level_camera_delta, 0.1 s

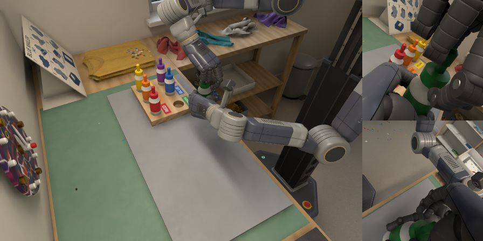R 77 472 641, 3 100 3, 77 0 -64, 39, tips 15 19 124, 23 74 125, 6 74 125, -10 40 66, -22 39 59. L 77 548 664, 26 40 88, 96 -1 -28, 17, tips 15 -29 123, 23 -59 125, 7 -63 124, -10 -43 56, -22 -41 51. Base. Camera 731, -1 71 70, 100 1 0

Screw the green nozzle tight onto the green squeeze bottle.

R501501500500456500501t499500501i500500500m500500500r500500500l500500500 L505499499500528500485t501487497i499505499m500507497r500500500l500500500 B500500500
